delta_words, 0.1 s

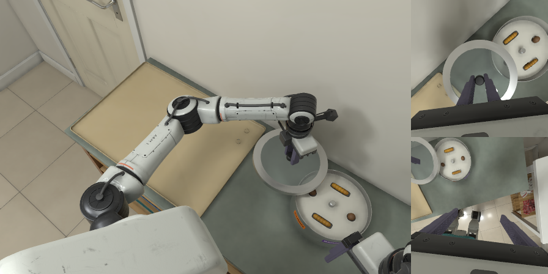R 261 653 63, 0 100 0, 46 0 -89, 128. L 242 864 463, 11 99 4, 35 0 -94, 27. Base. Camera 1808, -2 85 53, 100 3 0

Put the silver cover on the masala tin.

R right 0 tipaway 0 L right 41 up 5 near 31 cw 6 tipright 1 close 26 B500500500
